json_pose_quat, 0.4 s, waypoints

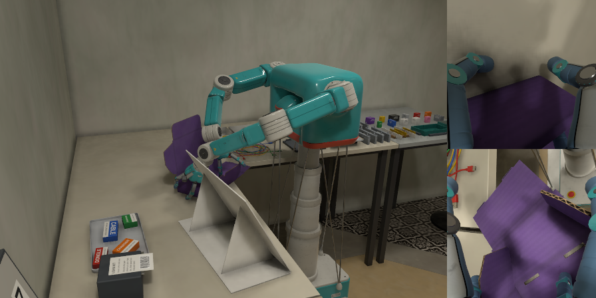R 365 -70 879, -46 -39 -80, 62 50 -61, 126, tips 0 -82 118, 82 0 117, 0 80 121, -82 0 117. L 594 81 849, 36 -41 -84, 92 3 38, 75, tips 0 45 123, 46 0 122, 0 -44 121, -46 0 123. Base. Camera 888 1508 1538, -28 -90 -34, -95 31 -1
{"right": {"position": [0.365, -0.070, 0.879], "rotation": [0.130, -0.409, -0.855, 0.292], "gripper": 0.126, "thumb": [0.000, -0.082, 0.118], "index": [0.082, 0.000, 0.117], "middle": [0.000, 0.080, 0.121], "ring": [-0.082, 0.000, 0.117]}, "left": {"position": [0.594, 0.081, 0.849], "rotation": [0.282, 0.697, 0.659, -0.011], "gripper": 0.075, "thumb": [0.000, 0.045, 0.123], "index": [0.046, 0.000, 0.122], "middle": [0.000, -0.044, 0.121], "ring": [-0.046, 0.000, 0.123]}, "base": [0.000, 0.000, 0.000]}

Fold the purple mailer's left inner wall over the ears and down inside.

{"right": {"position": [0.366, -0.071, 0.870], "rotation": [0.138, -0.407, -0.849, 0.308], "middle": [0.000, 0.094, 0.103], "ring": [-0.081, 0.000, 0.119]}, "left": {"position": [0.585, 0.083, 0.842], "rotation": [0.246, 0.706, 0.664, -0.010], "gripper": 0.119, "index": [0.059, 0.000, 0.124], "middle": [0.000, -0.096, 0.106]}}
